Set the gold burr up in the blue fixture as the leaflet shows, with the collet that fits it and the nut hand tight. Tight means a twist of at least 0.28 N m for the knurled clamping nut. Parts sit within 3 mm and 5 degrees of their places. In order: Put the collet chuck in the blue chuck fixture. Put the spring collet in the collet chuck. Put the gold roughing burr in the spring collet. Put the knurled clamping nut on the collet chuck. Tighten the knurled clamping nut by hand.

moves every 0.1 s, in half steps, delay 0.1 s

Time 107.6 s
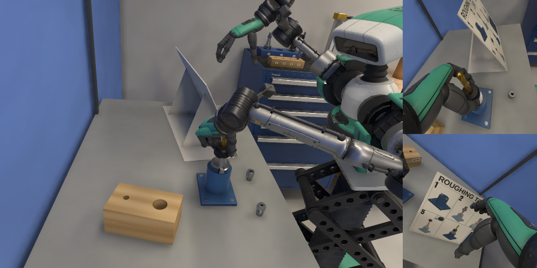C530 R535565485500600500401500487096t515488623i521606624m504606625r487607622l472604602e592550560 L524603411531593520556499417036t517480624i524430625m506428625r490459557l479459552e597567348

L499498506501598496500t498481496m500512497r500499499
L499498506500594498500r500498499e417492593
L501498504500562498500t498482496m499511497
L500498502500526498500
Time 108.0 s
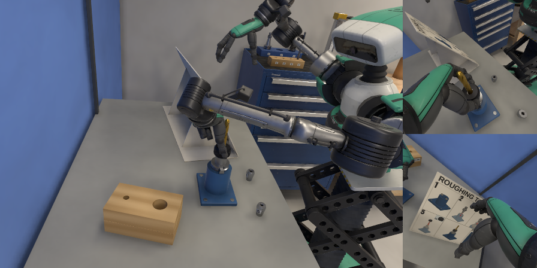C530 R535565485500600500401500487096t515488623i521606624m504606625r487607622l472604602e592550560 L524603410537593495488500401035t516480624i523431625m507428625r490458556l478458551e578564364

Lt498484497i500505499m500510497
Lt498485497
L500498502t498488498i500504499m500508498
L499498504498496500500t499495499i499502499m499503499
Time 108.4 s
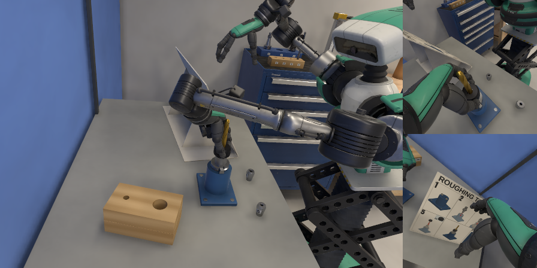C530 R535565484500600500401500487096t515488623i521606624m504606625r487607622l472604602e592550560 L525603410537593492477501403035t516480624i524431625m507428625r490457556l478458551e576564368

L497498503498488501500t501500500i499500500m499500500
L498498501498470501500t500501500i500498500m500499500
L498498500500448502500t500501500i500498500m500498500
Re500500500 L499498496500422502500t500501500i500497500m500497500e565500428
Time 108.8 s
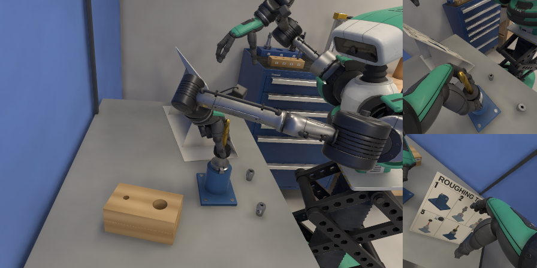C530 R535566485500600500401500487096t515488623i521606624m504606625r487607622l472604602e592550560 L524603411537593494487499401039t516483625i523430625m506428626r490457556l478458551e578564365

L501500494500400502500t501502500i500497500m500497500
L503498495500388502500
L503498495500386502500t500500499i500497500m500498500r500501502l500501502
L503498497501392502500t499498500m500499500r500503504l501503503e594522447
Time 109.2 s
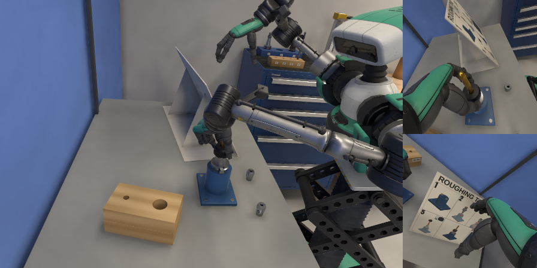C530 R535566485500600500401500487096t515488623i521606624m504606625r487607622l472604602e592550561 L524603411532593518553498415045t517485625i524426625m506424626r490457556l478458551e595566349

L503498497501400502500i500498500r500502506l501502505
L504498499500406502500r500501504l500500504
L504500499500408502500l500501503
L504500501500408502500r500500502l500500502
